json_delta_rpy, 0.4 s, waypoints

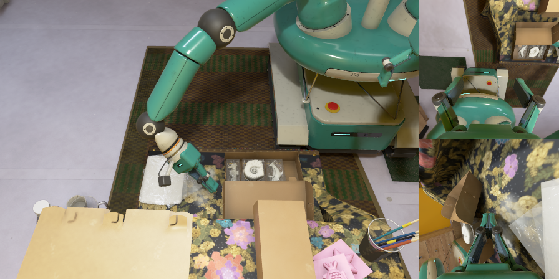R 519 -462 28, 35 67 -65, -12 -66 -74, 0. L 470 -70 363, 0 0 -100, 0 -100 0, 96. Camera 996 -440 834, -62 -3 -78, -4 100 -1

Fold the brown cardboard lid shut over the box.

{"right": {"position": {"x": 2.0, "y": 0.3, "z": -3.8}, "rotation": {"roll": 0.7, "pitch": -0.6, "yaw": -0.3}}}
